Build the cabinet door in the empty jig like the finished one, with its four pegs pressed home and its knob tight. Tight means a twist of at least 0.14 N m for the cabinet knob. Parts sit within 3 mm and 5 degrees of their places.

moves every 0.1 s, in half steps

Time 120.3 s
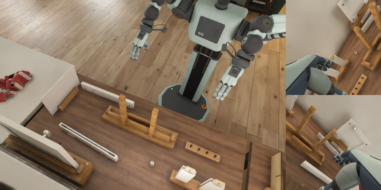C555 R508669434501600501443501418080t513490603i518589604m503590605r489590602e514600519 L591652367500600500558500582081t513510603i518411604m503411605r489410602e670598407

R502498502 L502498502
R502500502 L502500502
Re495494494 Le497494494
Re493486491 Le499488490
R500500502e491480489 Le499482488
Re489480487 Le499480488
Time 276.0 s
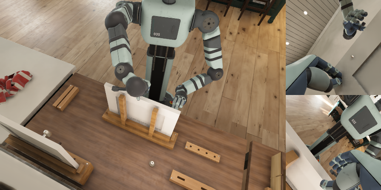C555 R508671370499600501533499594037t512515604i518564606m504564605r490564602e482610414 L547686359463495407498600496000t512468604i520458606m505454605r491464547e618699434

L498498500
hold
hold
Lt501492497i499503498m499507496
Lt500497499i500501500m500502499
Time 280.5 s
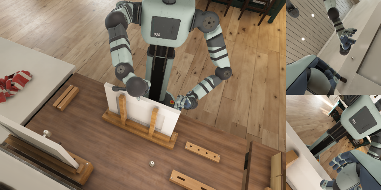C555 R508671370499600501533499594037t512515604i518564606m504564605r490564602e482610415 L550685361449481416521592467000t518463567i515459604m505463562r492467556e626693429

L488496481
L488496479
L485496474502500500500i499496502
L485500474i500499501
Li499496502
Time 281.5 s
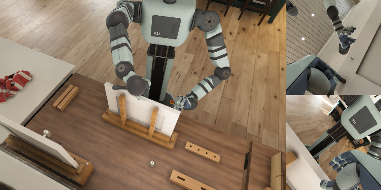C555 R508671371499600501533500594037t512515604i518564606m504564605r490564602e482611414 L549684360449481416521592467000t518463567i515462604m505463562r492467556e625693428

L511504525505504506500i499497501
L516500538511506513500
L519496540523512528500i500498501
L516498534533518541500i500501500e496524539
L515502528540520548500i500501500
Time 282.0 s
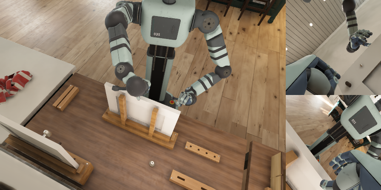C555 R508671371499600501533500594037t512515604i518564606m504564605r490564602e482610415 L553686367443486419496599485000t518463567i514459605m505463562r492467556e628695434

L517506524542518550500
L518510520544516549500
L520514520546512549500e498524555
L522520518548510549500e497524561
L522524516548508547500e496518551
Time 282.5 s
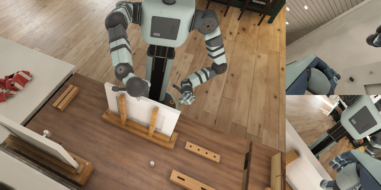C555 R508671370499600501533499594037t512515604i518564606m504564605r490564602e482611414 L559690372438493422454584529000t518463567i514460605m505463562r492467556e628701448

L519530510548504547500
L517538504548502547500
L512546501549500547500
L510550497551496545500
L507556493549492545500
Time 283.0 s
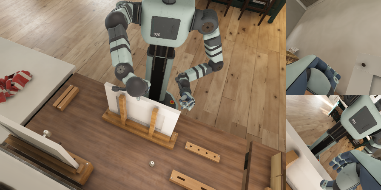C555 R508671370499600501533499594037t512515604i518564606m504564605r490564602e482611414 L563702372439502421427537557000t518463567i514460605m505463562r492467556e626704456

L501560492549490545500e464518522
L495564491549486545500
L489568489547484545500
L481570490543480545500
L477568493542476548500
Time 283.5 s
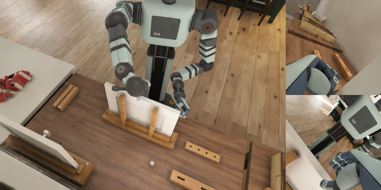C555 R508671370499600501533499594037t512515604i518564606m504564605r490564602e482611414 L560721368448513416416478549000t518463567i514460605m505463562r492467556e613709460

L469564495538470548500
L464558498534468549500
L459548496526464549500
L461538494518462550500
L467524490509466543500
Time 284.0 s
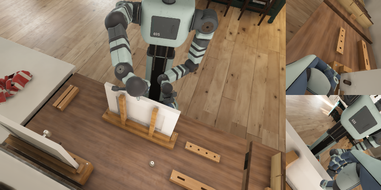C555 R508671370499600501533499594037t512515604i518564606m504564605r490564602e482610414 L551734366469515406428432513000t518463567i514460605m505463562r492467556e590712460

L478512484502472532500
L484504480500484518500
L487500475
L491498475
L493498477
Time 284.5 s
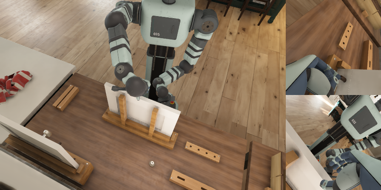C555 R508671370499600501533499594037t512515604i518564606m504564605r490564602e482610414 L548736361477512403435424506000t518463567i514460605m505463562r492467556e581710456

L491498475e495494472
L489498469e498494466
L489496469
L489494469
hold
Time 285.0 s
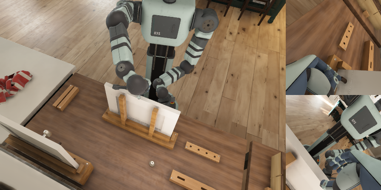C555 R508671372499600501533500594037t512515604i518564606m504564605r490564602e482611414 L549737360478513403435424505000t518463568i515464603m505463562r492467556e581710453

hold
Li499495502
Le512492460
Li499494502e527488439
Li499494502e532484428
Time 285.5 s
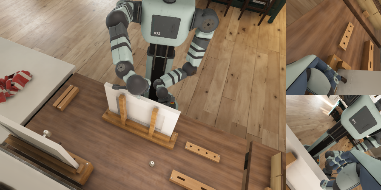C555 R508671371499600501533500594037t512515604i518564606m504564605r490564602e482611414 L548736360478513403435424505000t518464568i515463603m505463562r492467556e584709448

Le530480426
Li498491503e526476429
Li498490503e522472431
L489494469e519468432
Li499492503e517464434
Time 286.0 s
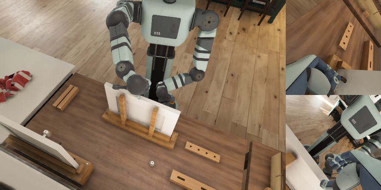C555 R508671372499600501533500594037t512515604i518564606m504564605r490564602e482611414 L548736360478512403435424505000t518464568i515463603m505463562r492467556e592704433

Li499491503e515462436
Li498490503e513462440
L490492467498502498500e512460444
Li498488503e512460448
Le515462456
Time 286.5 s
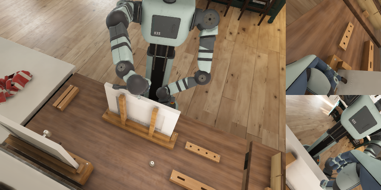C555 R508671372499600501533500594037t512515604i518564606m504564605r490564602e482611414 L548737360477512403435424506000t518463568i515465603m505463562r492467556e595695419

Li498486504e518464464
Li498487504e521468471
L492492469i498487504e522476477
Le522480483
Li497484504e521484488
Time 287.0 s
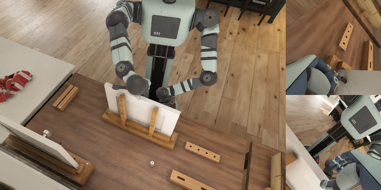C555 R508671371499600501533500594037t512515604i518564606m504564605r490564602e482611414 L548737361477512403435424506000t518463568i515464603m505463562r492467556e599686410

Li497483504e519486492
Li497483504e517488494
Li497483504e518490496
L494496466500500500500e516492496
L497496470i497484504e511494495
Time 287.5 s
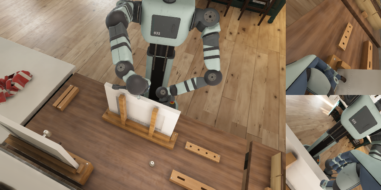C555 R508671372499600501533500594037t512515604i518564606m504564605r490564602e482611414 L547736361477512403435425506000t518463568i515461604m505463562r492467556e603682408

L502496486e511492495
L510498503
L519500522502506502500i498488502
L519498544507512507500i501505499
L511494547511522513500i502511498
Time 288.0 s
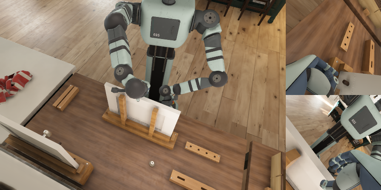C555 R508672369499600501533499594037t512515604i518564606m504564605r490564602e482610414 L550736363473514405437423507000t518463567i512447608m505463562r492467556e608678405

L501496542516530518500i502513497
L488500538521532522500
L478504537523532524500e572524552
L472502535521528522500e559530556
L469500532518522518500
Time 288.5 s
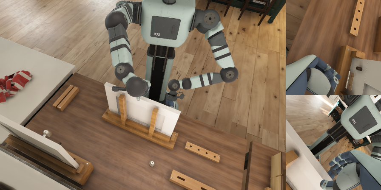C555 R508671370499600501533499594037t512515604i518564606m504564605r490564602e482610414 L545736375444522420456410506000t518463567i514459605m505463562r492467556e625680415

L465498530516518516500
L463498528516516516500
L462498524516514514500
L462500522516510514500
L456498523516508514500
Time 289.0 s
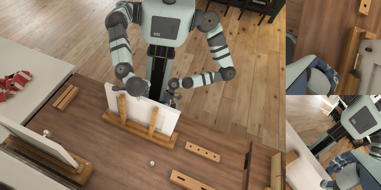C555 R508671370499600501533499594037t512515604i518564606m504564605r490564602e482610414 L535736381431524431470405497000t518463567i514459605m505463562r492467556e627687422

L447498526518508514500
L429496530522506516500
L409494536526502519500
L392494542529496521500e412540502
L386494545527490521500e403540511
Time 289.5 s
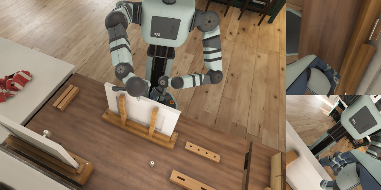C555 R508671370499600501533499594037t512515604i518564606m504564605r490564602e482610414 L512735391426526438486404475000t518463567i514459605m505463562r492467556e612694423

L396494542520484518500e409532512
L410496538516482514500e419522513
L425498531511482511500e431516512
L434498525507480509500
L442500523505478509500
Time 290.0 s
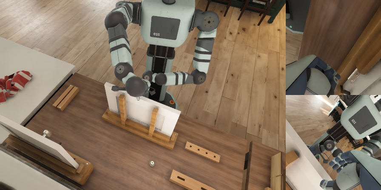C555 R508671370499600501533499594037t512515604i518564606m504564605r490564602e482610415 L490734399435526429503407463000t518463567i514459605m505463562r492467556e592700426

L444500518505476509500
L445500512503474510500
L448500504499470508500
L455502491497466508500
L463500478497468508500
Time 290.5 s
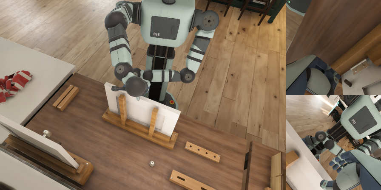C555 R508671370499600501533499594037t512515604i518564606m504564605r490564602e482610414 L477735398454522414520408465000t518463567i514459605m505463562r492467556e575697425

L475498473496482504500
L485500474498494502500
L491500475
L494500479
L493500475500500500500
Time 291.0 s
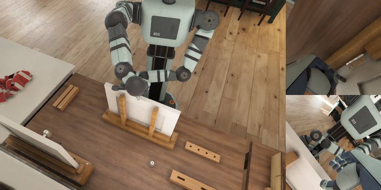C555 R508671371499600501533500594037t512515604i518564606m504564605r490564602e482610415 L474735394458521412523409467000t518463567i515461604m505463562r492467556e569695426

L492502469
L492500469
hold
hold
hold
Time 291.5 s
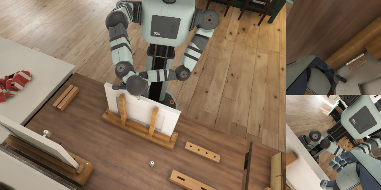C555 R508671371499600501533500594037t512515604i518564606m504564605r490564602e482611414 L473735393458522412523409466000t518463567i515463603m505463562r492467556e568695426

L502496486i499496502
L508494503
L515494523502500504500i499496501
L519488540505500511500
L508462539509500529500i500498501
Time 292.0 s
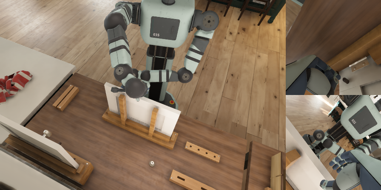C555 R507672369499600501533499594037t512515604i518564606m504564605r490564602e482611414 L476733398457521412529411464000t518463567i515461604m505463562r492467556e572696426

L496432523515498547500i500498501
L491404507520498556500i500499500
L494388497523500560500
L504382500523500560500
L513382507522500556500
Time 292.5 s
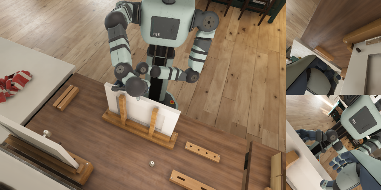C555 R508671370499600501533499594037t512515604i518564606m504564605r490564602e482610414 L475706399449515415567446450000t518463568i515462604m505463562r492467556e583701429

L519382510524502554500i500499501
L521388506524504552500
L511418491519504542500
L497454474513502531500i499498501
L489480469508502517500i499499500
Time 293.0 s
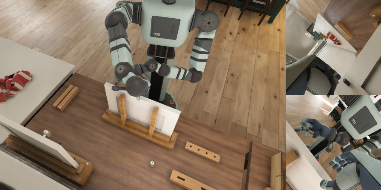C555 R508671370499600501533499594037t512515604i518564606m504564605r490564602e482610415 L477685397442509419580484442000t518463567i514460605m505463562r492467556e587703431

L487494473
L487500477
L490500481
L490500481i500499500
L489500473i500499500
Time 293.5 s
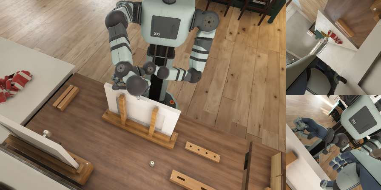C555 R508671371499600501533500594037t512515604i518564606m504564605r490564602e482610415 L474684393441509420579485440000t518464568i515464603m505463562r492467556e585701428

L489500473i500498501
L491500473500496500500
Li499495502
hold
R494500497 L495502476i499494502
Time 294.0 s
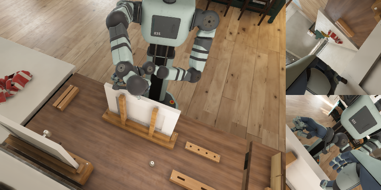C555 R508671371499600501533500594037t512515604i518564606m504564605r490564602e482611414 L474684393441509420579485440000t518464568i515465603m505463562r492467556e585701428

R485496506 L503502490i498493502
R472488517 L511500509500496498500i498493502
R459478533 L516498532504492496500i498493502
R451470548 L520496554511488491500i499495502
R446464558e468438542 L521494562518480484500i500497501
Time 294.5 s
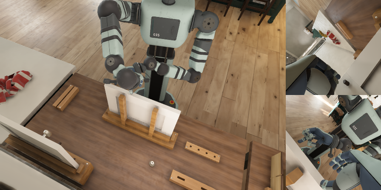C555 R498667377499600501533499594037t512515604i518564606m504564605r490564602e476601419 L478685399448517416582484446000t518463568i514458605m505463562r492467556e586703431

R446464556 L515492561524474479500i500501500
R457472543 L502488554520476484500
R469484526 L489486549515484488500
R483494510 L487488548506496495500
L491490549496504502500
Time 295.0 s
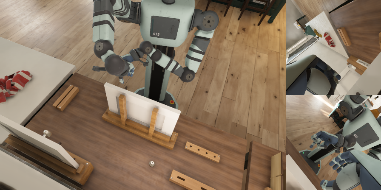C555 R489661386499600501533499594037t512515604i518564606m504564605r490564602e472591428 L477682413461532414587482454000t518463567i515461604m505463562r492467556e576700429

R504498504 L502496550489510509500
L511500547487514511500
L517506546483516514500
L523512546481518514500e535484474
L524514536483518514500e537484474
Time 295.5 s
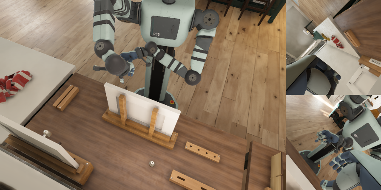C555 R490661386499600501533499594037t512515604i518564606m504564605r490564602e472591428 L480683425447515417582484445000t518463567i515461604m505463562r492467556e581692417

L521512526487514511500e534492484
L512506515493508507500e519496492
hold
R500498504
hold
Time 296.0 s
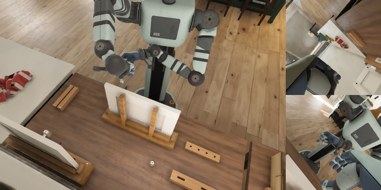C555 R490661386499600501533499594037t512515604i518564606m504564605r490564602e472591428 L482684427442509419580485441000t518463567i515461604m505463562r492467556e585691415

hold
hold
R504500502 L504500504
R506500499 L504502504
hold
L502500502
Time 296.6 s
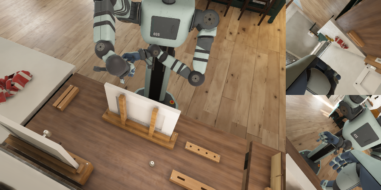C555 R490661385499600501533499594037t512515604i518564606m504564605r490564602e472591428 L482685427442509419580485441000t518463567i515461604m505463562r492467556e585692416

hold
hold
Le499488488
Le489470473
Le482454462
L502498502e475446458
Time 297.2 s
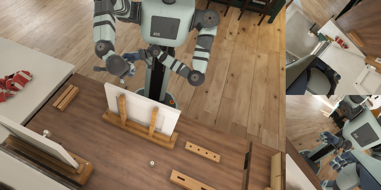C555 R490661385499600501533499594037t512515604i518564606m504564605r490564602e472591428 L482685427442509419580485441000t518463567i515461604m505463562r492467556e583686411

Le474446463
Le475452471
hold
hold
R502498504
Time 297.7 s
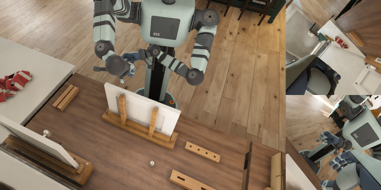C555 R490661385499600501533499594037t512515604i518564606m504564605r490564602e472591428 L482685427442509419580485441000t518463567i515461604m505463562r492467556e578678406

hold
hold
L502500502
B501505500
B504512501
B506520502
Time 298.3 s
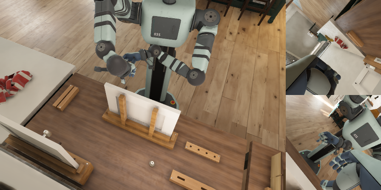C555 R492661384499600501533499594037t512515604i518564606m504564605r490564602e474591427 L484685426442509419580484441000t518463567i515461604m505463562r492467556e580678405

B509528503
B511536504
B513543504
B514548505
B516554506
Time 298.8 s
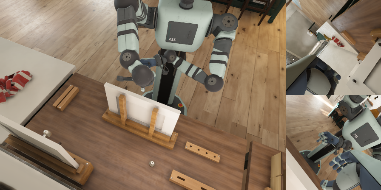C555 R513661375499600501532499595037t512515604i518564606m504564605r490564602e493591417 L504685416443509418580485443000t518463567i515461604m505463562r492467556e601678396

B518559506
B519563506
B520565507
L504498502 B520567507
B521569507
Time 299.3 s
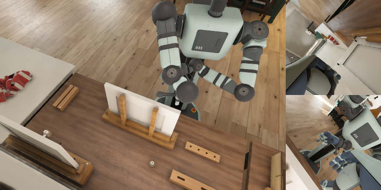C555 R551661357499600501529499596037t512515604i518564606m504564605r490564602e527591400 L541685398445509417582485445000t518463567i515461604m505463562r492467556e634678382

B521569507
B520568507
B519566507
B519564507
B518560506
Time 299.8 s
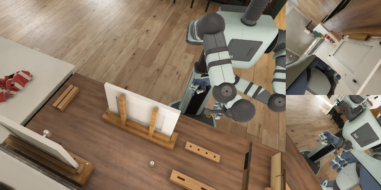C555 R588661342499600501527499596037t512515604i518564606m504564605r490564602e563591384 L577684382448509415583485447000t518463567i515461604m505463562r492467556e671678369

B517556505
B515550505
B514544505
B511537504
B509530503
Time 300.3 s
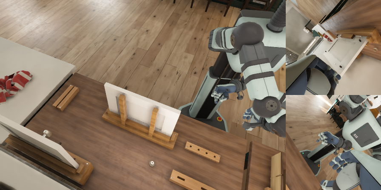C555 R612661332499600501525499597037t512515604i518564606m504564605r490564602e589591373 L600684373449509415584485448000t518463567i515461604m505463562r492467556e697678359

B507523502
B505515501
B502507501
hold
hold
